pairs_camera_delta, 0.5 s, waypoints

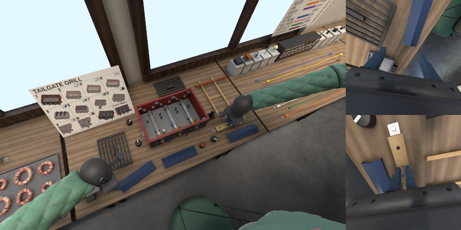R 325 46 964, -4 47 88, -40 -82 41, 11. L -262 280 714, -4 47 88, 60 72 -35, 80. Base. Camera 905, 4 -47 -88

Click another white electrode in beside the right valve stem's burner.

R: position x=-105 y=-55 z=-119 rotation rx=-0.1 ry=+0.0 rz=+0.0 grip=-11 | L: position x=+0 y=+1 z=+0 | base forward=+0 left=+0 turn_left=+0.0
